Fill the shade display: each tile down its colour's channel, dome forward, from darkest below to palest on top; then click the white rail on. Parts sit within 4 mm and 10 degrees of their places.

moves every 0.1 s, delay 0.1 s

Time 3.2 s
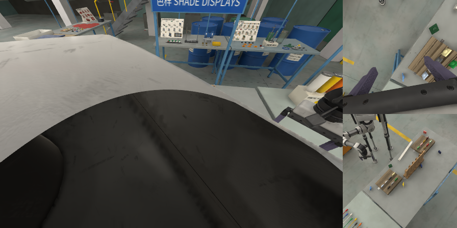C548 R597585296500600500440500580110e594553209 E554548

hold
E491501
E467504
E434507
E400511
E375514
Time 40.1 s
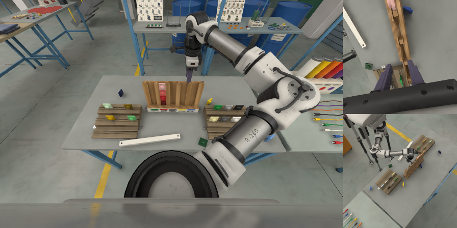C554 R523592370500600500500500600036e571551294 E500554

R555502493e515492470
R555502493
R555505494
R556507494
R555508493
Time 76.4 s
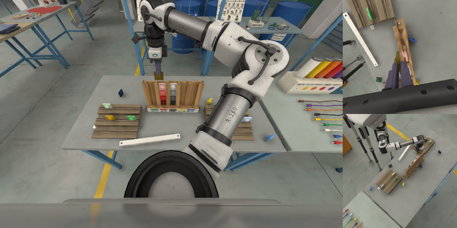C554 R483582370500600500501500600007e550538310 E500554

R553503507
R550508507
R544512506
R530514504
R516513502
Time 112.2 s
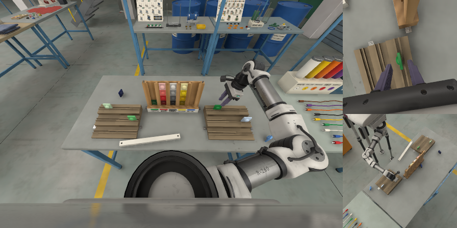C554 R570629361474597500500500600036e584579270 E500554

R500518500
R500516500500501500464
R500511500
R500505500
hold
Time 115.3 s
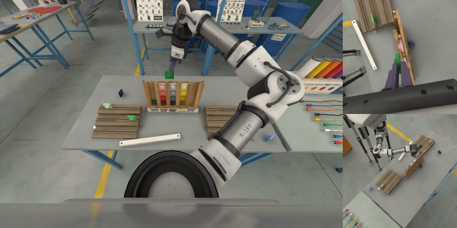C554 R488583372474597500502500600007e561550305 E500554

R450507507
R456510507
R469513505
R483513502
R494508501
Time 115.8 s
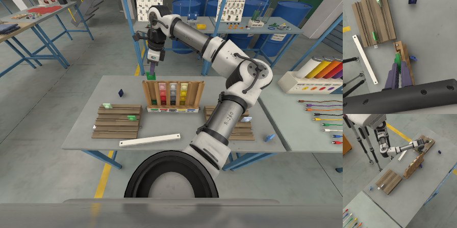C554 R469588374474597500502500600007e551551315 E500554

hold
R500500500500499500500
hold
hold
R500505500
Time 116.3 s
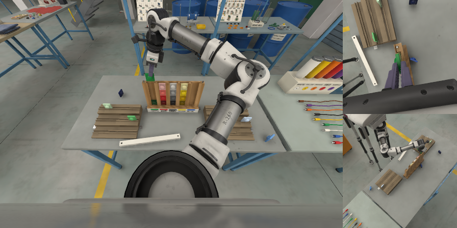C554 R468589374474597500501500600007e551551315 E500554

R500510499
R500514499
R500515500500500500529
R500517500
R500517500
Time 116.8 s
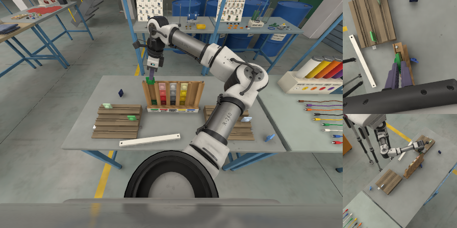C554 R468596374474597500501500600007e552555315 E500554

R500511500
hold
hold
hold
hold
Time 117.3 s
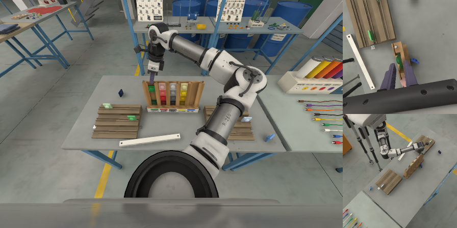C554 R468599374474597500501500600027e552556316 E500554

hold
hold
hold
R500499500
R499493499
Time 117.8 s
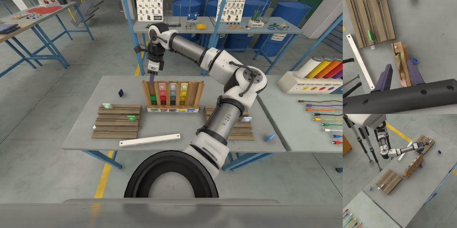C554 R468599374474597500501500600036e552556315 E500554

R496487496
R486485487500500499500
R475489477500500498500
R467500470500500495500
R465511468500500494500
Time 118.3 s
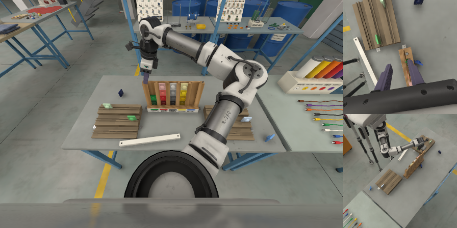C554 R459594365478597501501500600036e548550317 E500554

R466521469500500493500
R468526470499500493500
R470531472499500493500
R472535475500500493500
R476540478500499493500
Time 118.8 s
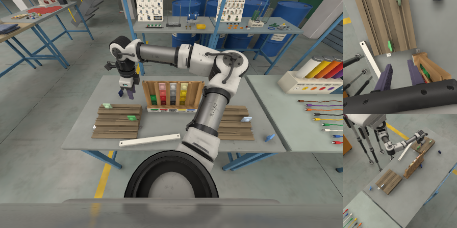C554 R442609350491600500501500600036e535549324 E500554

R481543482500499494500
R487544487500500495500
R492542491500500496500
R496533496
R498522499
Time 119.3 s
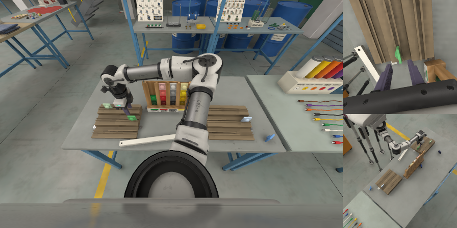C554 R436629343500600500500500600036e525554329 E500554

R500510500500500500500
hold
hold
R499507500
R499514500500501500500
R500518500
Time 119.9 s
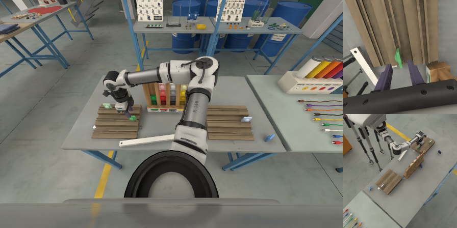C554 R435634343500600500500500600036e524557331 E500554

R500517500500500500464
R500511500
R500505500
hold
hold
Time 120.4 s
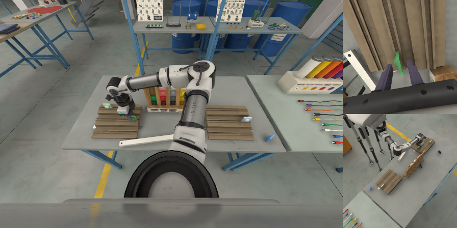C554 R435641343500600500501500600019e523561331 E500554

R500500500
hold
hold
R500492500
R501483501
R506470505
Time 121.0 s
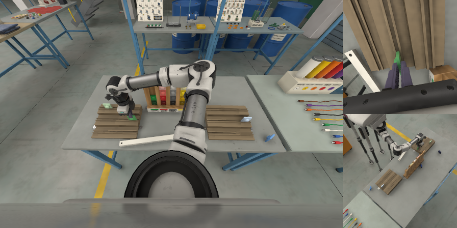C554 R435639343500600500501500600007e523560331 E500554

R511461510
R516455515e514482491
R520453519
R522453521
R524454522
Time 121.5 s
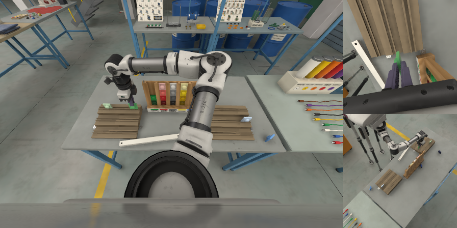C554 R444614351499600500501500600007e532549326 E500554

R525456524
R526457526
R527458527
R529461527
R530469528
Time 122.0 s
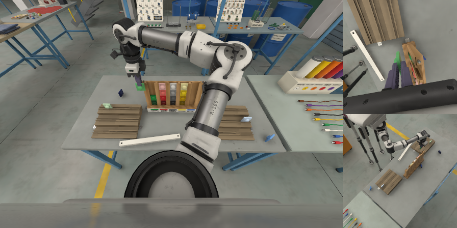C554 R457593364499600500501500600007e537542321 E500554

R529478528
R520495520
R510509510
R503511503
hold
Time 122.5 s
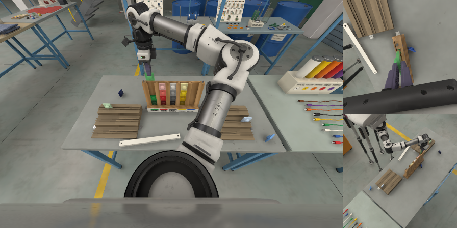C554 R467589374500600500501500600007e539541319 E500554

hold
R500500500
R500501500
R500505500
R499510500
R499513500
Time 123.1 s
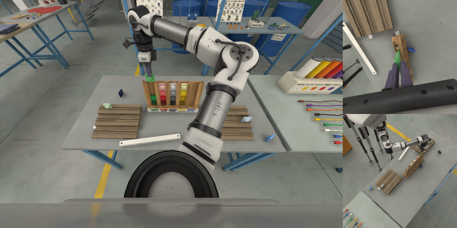C554 R467591374500600500501500600007e540542319 E500554

R500515500500500500529
R500517501
R500518500
R500511500
hold
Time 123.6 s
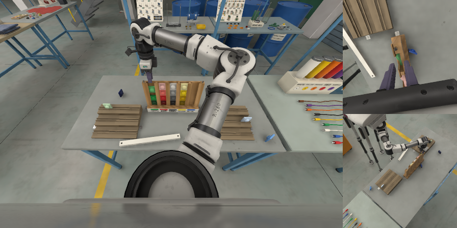C554 R467599374500600500501500600035e541546320 E500554

R500500500
hold
hold
hold
R497493499
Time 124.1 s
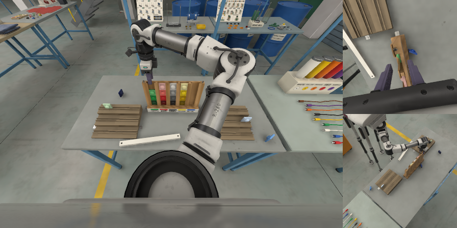C554 R467599374500600500501500600036e541546320 E500554

R492487499
R477487497
R461493494
R451502492
R448509492
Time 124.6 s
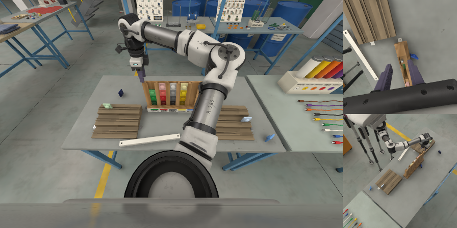C554 R455595372500600500501500600036e534543323 E500554

R448513492
R448516492
R449519492
R450520492
R451522492
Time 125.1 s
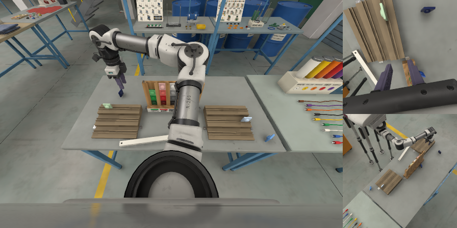C554 R425604367500600500501500600036e509547332 E500554

R451524492
R452526493
R454528493
R460531494
R467532495
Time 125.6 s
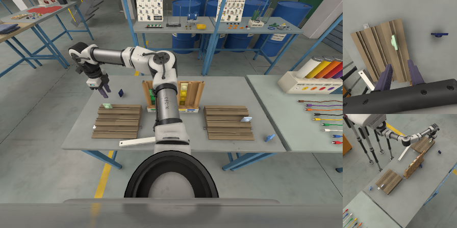C554 R400619363500600500501500600036e486556334 E500554

R479527497
R491520499
R498510500
R499504500
hold
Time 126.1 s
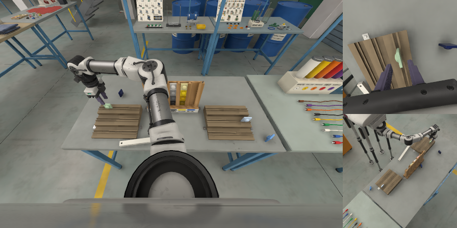C554 R394628362500600500501500600036e481561334 E500554

R500500500
hold
R500506500
R500514500
R500518500
R500517500500500500464
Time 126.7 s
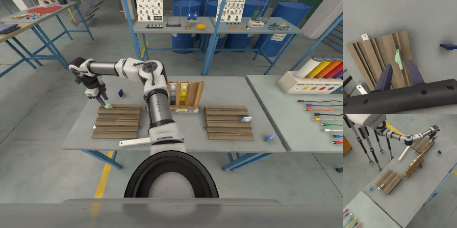C554 R394630362500600500501500600036e480562334 E500554

R500511500
R500505500
hold
hold
hold
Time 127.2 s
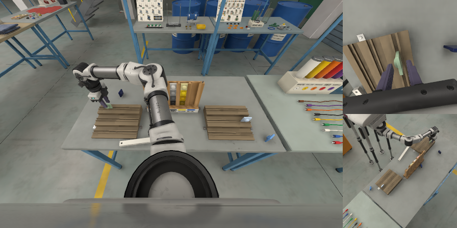C554 R394636362500600500501500600017e480565334 E500554

hold
hold
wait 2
R500492500
R502483500
R510472501
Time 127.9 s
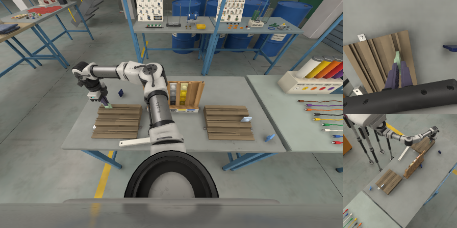C554 R395632362500600500501500600007e481563334 E500554

R520464503
R530459505
R536459505
R540460506
R541462506
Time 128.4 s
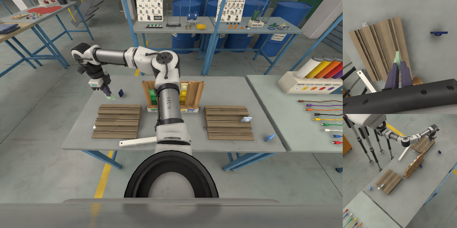C554 R408614364500600500501500600007e492554334 E500554

R542463507
R544465507
R545467507
R546468507
R547470507
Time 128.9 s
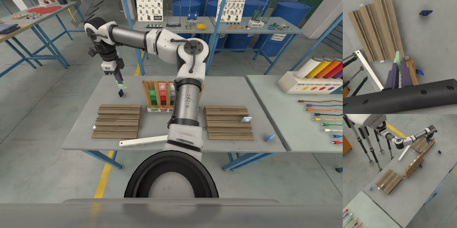C554 R431594368499600500501500600007e512544330 E500554

R548472507
R550476508
R551481508
R548495508
R542509507
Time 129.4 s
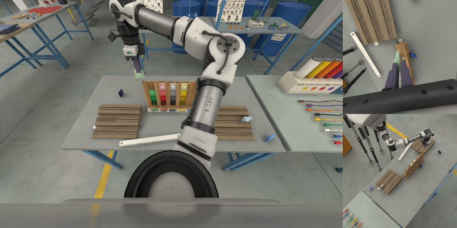C554 R458582372499600500501500600007e530538322 E500554

R526518504
R511518502
R502512500
hold
hold
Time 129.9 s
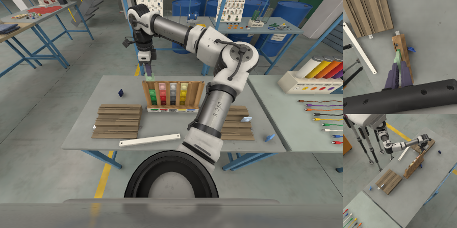C554 R467589374500600500501500600007e539542319 E500554

hold
R500504501
R500510501
R500514501
R500515501500500500529
R500517500
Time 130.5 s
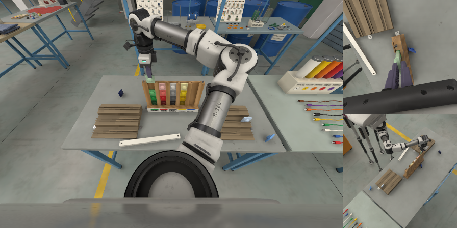C554 R467593374500600500501500600007e540544320 E500554

R500517500
R500511500
hold
hold
hold
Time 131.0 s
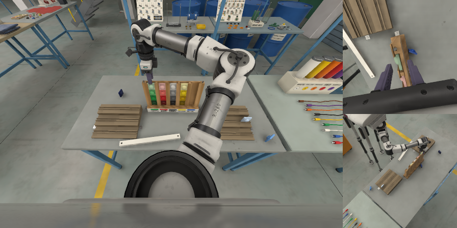C554 R467599374500600500501500600036e541546320 E500554

R499492500
R496485502
R483483507501496498500
R469487512500490496500
R458499516500483494500
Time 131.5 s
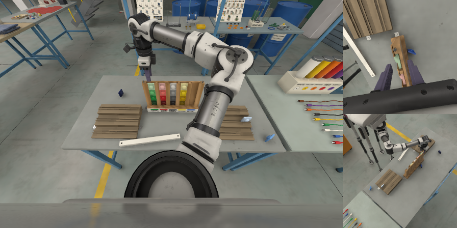C554 R462593376502600501497500600036e532543324 E500554

R455512519501477492500
R456521520503474491500
R457524520504474491500
R457527519505474491500
R458529519505474492500
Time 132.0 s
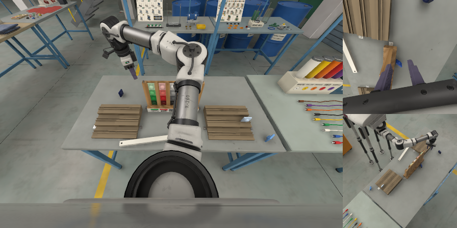C554 R439601386515599507455500589036e504548332 E500554

R459531519506474493500
R460532520507473493500
R460534519508473494500
R460535519508473495500
R461537519509474495500
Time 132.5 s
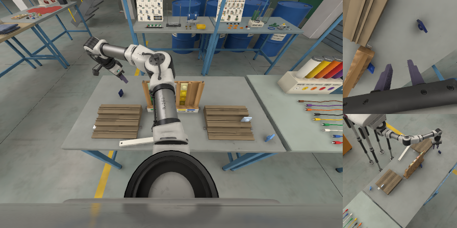C554 R419616395520595525422500562036e486556334 E500554

R463538518509474496500
R466539515508478498500
R473537513506483499500
R483531508504490499500
R492522504502495500500
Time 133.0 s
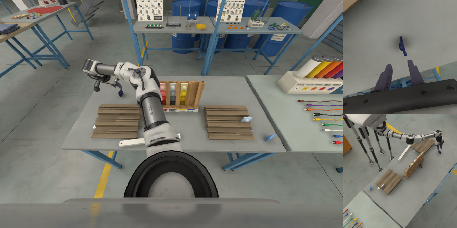C554 R401636403512589544403501525036e471567332 E500554

R497512501
hold
hold
hold
R500507501500501500500
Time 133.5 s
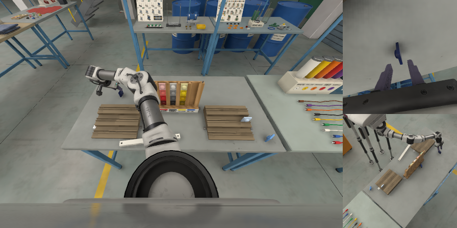C554 R398642404510588546402500521036e469571332 E500554

R500514501500502500500
R500518501
R500517500500501500464
R500511500
R500505500
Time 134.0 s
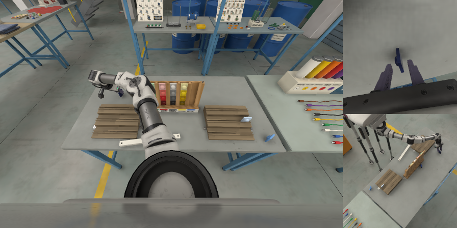C554 R398649404511588546403500523028e467576331 E500554

hold
hold
hold
R500493500
R502484499
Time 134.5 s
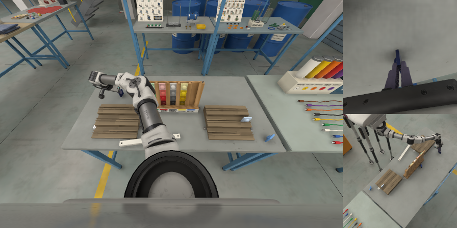C554 R398649404511588546403500523007e467575331 E500554

R509473498500501500500
R519466496500504500500
R530463493500508500500
R538463491500512500500
R543465490500515500500
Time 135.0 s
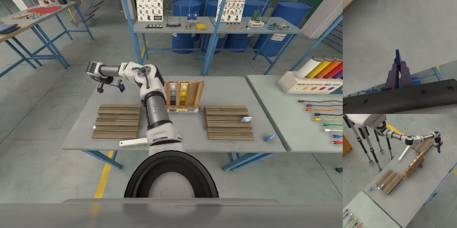C554 R408633402514588545405500531007e477566333 E500554

R545467490499516499500
R546469490499516499500
R546470489499516500500
R547471488500516500500
R548472488500516500500
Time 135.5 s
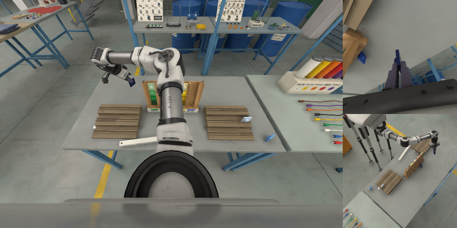C554 R432616397526588539417499556007e495552334 E500554

R549473488499516499500
R549474488499516499500
R549475488499516500500
R549476488500516500500
R550476488500516500500
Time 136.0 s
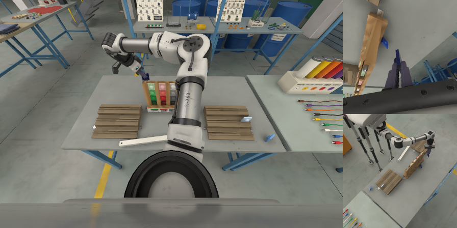C554 R460601390537588529439499579007e517539327 E500554

R550477488499516500500e532487484
R551478488499516500500e531489484
R551480488500516499500
R551481487500516499500
R550481487499515500500
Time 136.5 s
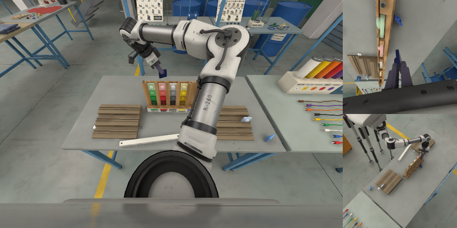C554 R488590383544588518464499593007e534532317 E500554

R551483487499515500500e529498481
R552485487500515500500e531505482
R553490487500516500500e529503481
R552494486500515499500e526499479
R547503487500513499500
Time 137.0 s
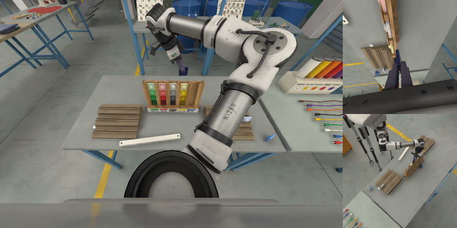C554 R515583377546588505491499600007e549531307 E500554

R541511490500510500500
R526516494499506500500
R511517497
R502511499
hold
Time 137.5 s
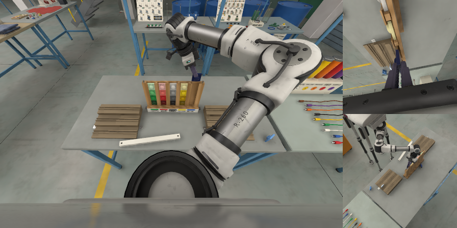C554 R527589374547588499501500600007e556534302 E500554

hold
hold
R501504501
R501509501
R501512501
R500513501500500500529
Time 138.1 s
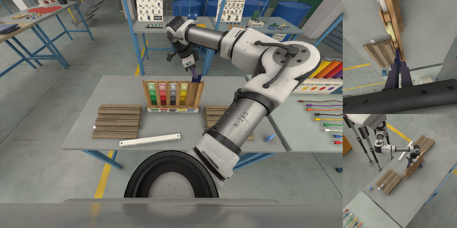C554 R528591374547588499501500600007e556535303 E500554

R499514500
R500515500
R500510500
R500504500
hold
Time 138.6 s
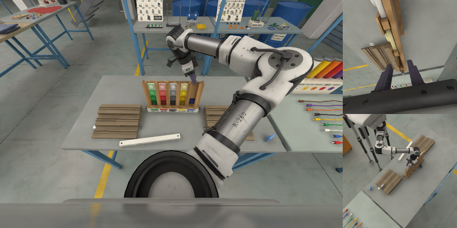C554 R528598374547588499501500600036e557538304 E500554

hold
hold
R500499500
R497493501
R493485503500501500500
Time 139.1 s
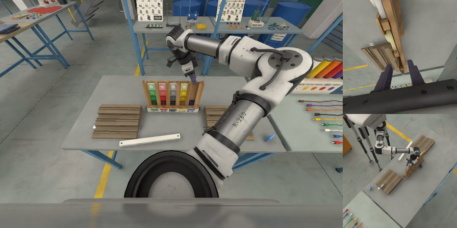C554 R528598374547588499501500600036e557538304 E500554

R484480507500506500500
R477479510500511500500
R475483510500515500500
R478489508500517500500
R480494508500518500500
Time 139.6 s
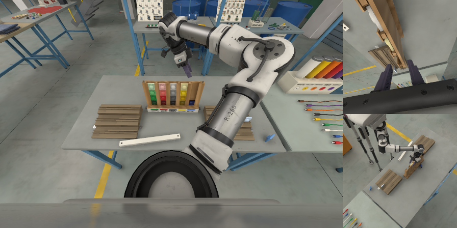C554 R518588378546588491519500598036e546535312 E500554

R480496508500519500500
R479498507500519500500
R479500507501518500500
R479503508501518500500e475502514
R480505508500519500500e473500513
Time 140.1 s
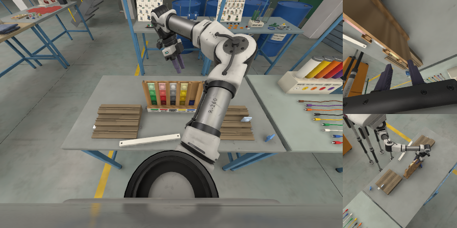C554 R508587381541589478548500588036e536538320 E500554

R480508507500519500500e475502512
R481510507500518500500e478506511
R482513506500518500500e481509511
R484515506500518500500e484511510
R485517505500518500500
